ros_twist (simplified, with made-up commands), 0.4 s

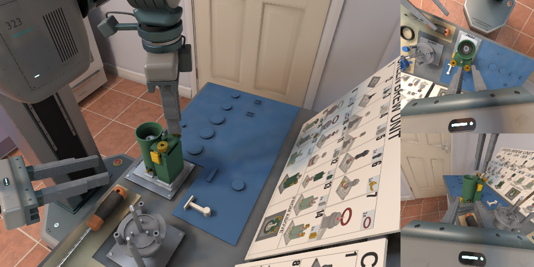R 435 -191 99, 39 86 -34, 91 -42 0, 46. L 540 -54 164, 0 0 -100, -50 87 0, 27. Camera 808 -386 538, -38 61 -70, 87 49 -4

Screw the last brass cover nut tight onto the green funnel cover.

right_twist: {linear: {x: 0.000, y: 0.000, z: 0.000}, angular: {x: 0.00, y: 0.00, z: 0.00}}
right_gripper: {position: 0.046}
left_twist: {linear: {x: 0.000, y: 0.000, z: -0.019}, angular: {x: 0.01, y: 0.01, z: 1.54}}
left_gripper: {position: 0.027}
